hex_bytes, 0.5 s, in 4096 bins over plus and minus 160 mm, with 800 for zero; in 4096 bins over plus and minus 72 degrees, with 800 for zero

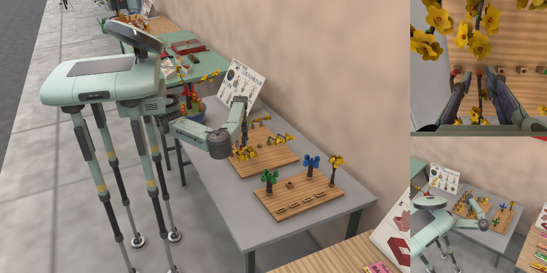R 105 987 1387, -1 100 3, 94 0 35, 30. Base. Camera 1070, -5 56 83, 100 8 0

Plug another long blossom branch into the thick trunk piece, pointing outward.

7F68008DE7F77FD807C01800800800
